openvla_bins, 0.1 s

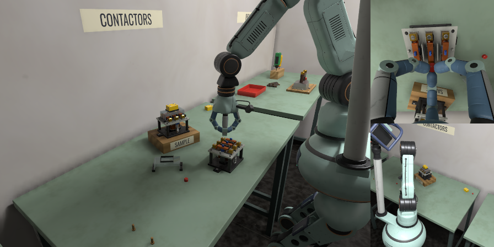R 145 35 862, 3 91 41, -93 17 -31, 9, tips 0 -13 131, 11 6 132, -10 5 132. Base. Camera 512, -3 -91 -41

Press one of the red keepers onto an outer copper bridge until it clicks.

125 135 124 127 126 127 0 128 128 128 128 128 128 128 128 128 128 128 128
